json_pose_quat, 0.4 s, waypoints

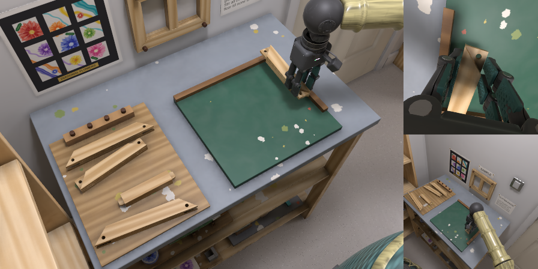R 573 -344 99, 1 1 -100, 24 97 2, 35. Base. Camera 232 304 890, 41 -36 -84, -66 -75 0
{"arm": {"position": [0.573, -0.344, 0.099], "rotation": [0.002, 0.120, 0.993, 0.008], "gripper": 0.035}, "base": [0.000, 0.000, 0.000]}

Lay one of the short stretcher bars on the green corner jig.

{"arm": {"position": [0.569, -0.368, 0.081], "rotation": [0.002, 0.091, 0.996, 0.005], "gripper": 0.000}}
